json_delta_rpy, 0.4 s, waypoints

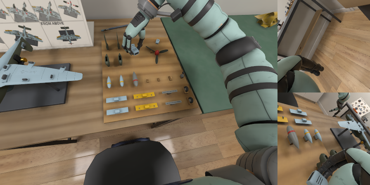R 553 -66 885, 1 -1 -100, -39 92 -2, 21, tips 13 21 104, 20 55 106, 6 55 105. L 147 556 768, -21 -1 -98, -15 -99 4, 81, tips 13 10 103, 18 -89 104, 3 -90 105. Base. Camera 249 -14 1155, 40 -13 -91, -17 -98 7

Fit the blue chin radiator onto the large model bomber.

{"right": {"position": {"x": -60.8, "y": 11.8, "z": 56.7}, "rotation": {"roll": 0.6, "pitch": 0.3, "yaw": -12.1}, "grip": 0.08, "thumb": {"thumb_x": 0.8, "thumb_y": 11.9, "thumb_z": -2.6}, "index": {"index_x": -0.9, "index_y": -6.5, "index_z": -1.6}, "middle": {"middle_x": -0.3, "middle_y": -5.7, "middle_z": -2.0}}, "left": {"position": {"x": -0.2, "y": -0.2, "z": 0.2}}}
